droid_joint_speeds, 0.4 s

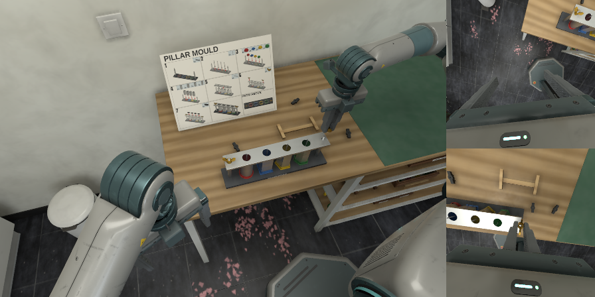R joints 96 52 -87 130 -82 93 -77, 460 -233 160, 0 0 -100, -40 -92 0, 16. L joints 113 67 -76 126 -60 112 -115, 402 358 330, 0 0 -100, 0 -100 0, 128. Torso joints 698. Base. Camera 206 358 897, 46 -31 -83, -61 -79 -5

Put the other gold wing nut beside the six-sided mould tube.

[-0.04, -0.07, -0.01, 0.04, -0.01, -0.03, 0.11, 1.00, 0.00, 0.00, 0.00, 0.00, 0.00, 0.00, 0.00, 0.00, 0.000, 0.000, 0.000, 0.000]
